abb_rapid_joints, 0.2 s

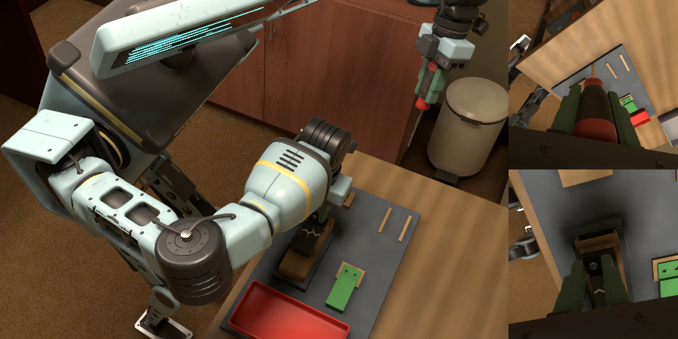R joints 136 19 -95 103 -77 86 -6, 456 -28 929, 0 1 -100, 100 -1 0, 20. L joints 147 43 -93 78 -59 95 85, 563 229 1088, 0 -34 -94, 69 -68 24, 29. Torso joints 341. Base. Camera 652 -632 1821, -31 56 -77, 88 48 0
T_ROB_R: MoveAbsJ [135.7,19.0,-95.2,103.3,-77.2,85.9,-6.3], vmax, fine, tool0;
T_ROB_R: g_MoveTo 20.2;
T_ROB_L: MoveAbsJ [146.6,42.5,-92.7,78.4,-58.7,95.1,84.9], vmax, fine, tool0;
T_ROB_L: g_MoveTo 28.8;
Set_torso [341.5];
Set_base [0.0,0.0,0.0];

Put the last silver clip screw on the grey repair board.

T_ROB_R: MoveAbsJ [136.1,19.0,-95.8,103.5,-77.0,85.3,-6.3], vmax, fine, tool0;
T_ROB_L: MoveAbsJ [146.7,42.5,-92.6,78.4,-58.7,95.1,84.9], vmax, fine, tool0;
T_ROB_L: g_MoveTo 0.0;
Set_torso [340.5];
Set_base [0.1,0.2,0.0];
